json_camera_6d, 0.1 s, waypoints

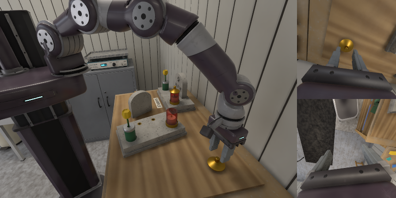R -361 62 173, 7 87 48, 87 -29 41, 94. L 229 172 446, 6 87 49, -34 -44 83, 38. Base. Camera 460, -7 -87 -48
{"right": {"position": [-0.361, 0.062, 0.173], "rotation": [-0.496, -0.389, 0.776, 0.865, -0.292, 0.407], "gripper": 0.094}, "left": {"position": [0.229, 0.172, 0.446], "rotation": [-0.940, 0.214, -0.265, -0.335, -0.444, 0.831], "gripper": 0.038}, "base": [0.000, 0.000, 0.000]}

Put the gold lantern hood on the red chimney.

{"right": {"position": [-0.362, 0.062, 0.173], "rotation": [-0.496, -0.388, 0.777, 0.865, -0.293, 0.407], "gripper": 0.094}, "left": {"position": [0.230, 0.175, 0.446], "rotation": [-0.940, 0.218, -0.263, -0.335, -0.438, 0.835], "gripper": 0.038}, "base": [0.000, 0.000, -0.001]}
